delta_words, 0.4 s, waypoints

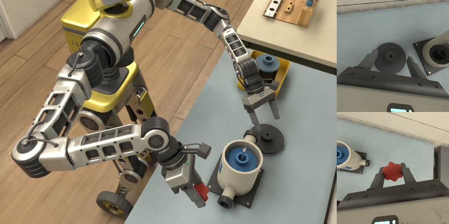R 79 809 379, 51 79 -33, -12 -31 -94, 44. L 357 1018 760, 39 73 -57, -83 0 -56, 81. Base. Camera 1114, 0 78 62, 100 0 0

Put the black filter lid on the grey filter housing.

R right 0 tipaway 0 close 10 L right 8 down 29 near 11 close 11 B500500500
